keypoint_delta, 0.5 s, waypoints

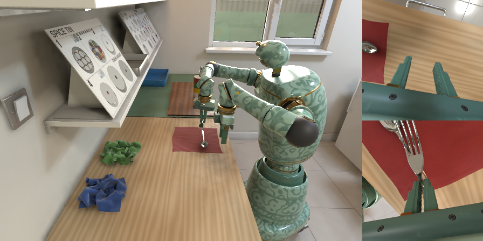R 131 592 1115, 0 100 1, -96 0 28, 6. L 184 512 812, 0 100 0, -1 0 -100, 40. Base. Camera 676, 1 47 88, 100 -2 0

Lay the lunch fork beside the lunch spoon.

R501519443496499505506499492 L500500500 B500500500
